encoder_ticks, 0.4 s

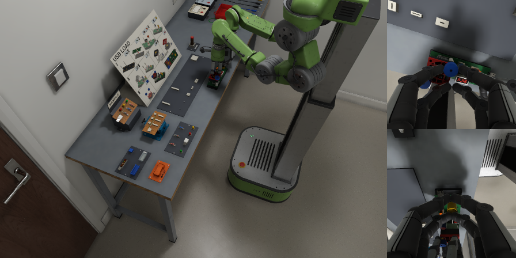R joints -7 -30 49 89 154 130 -32, 389 -73 904, 2 35 -94, -100 3 -1, 0, tips 18 -7 146, 18 6 146, -18 6 145, -18 -7 145. L joints -28 -34 84 53 134 127 -93, 401 25 931, 1 0 -100, 24 -97 0, 24, tips 19 20 145, 18 -20 146, -18 -8 146, -18 10 146. Torso joints 786. Base. Camera 87 1127 1997, 22 -54 -81, -93 -37 -1
1969,1710,2602,3062,3798,3527,1679,0,18,-7,146,18,6,146,-18,6,145,-18,-7,145,1726,1657,3001,2652,3577,3497,987,24,19,20,145,18,-20,146,-18,-8,146,-18,10,146,786,0,0,2048

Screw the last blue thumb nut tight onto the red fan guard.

1962,1715,2593,3053,3794,3517,1687,0,18,-4,145,18,3,145,-18,1,145,-18,-5,145,1718,1702,2952,2673,3553,3528,1229,34,19,23,146,18,-25,146,-18,-23,146,-18,22,146,785,0,0,2048
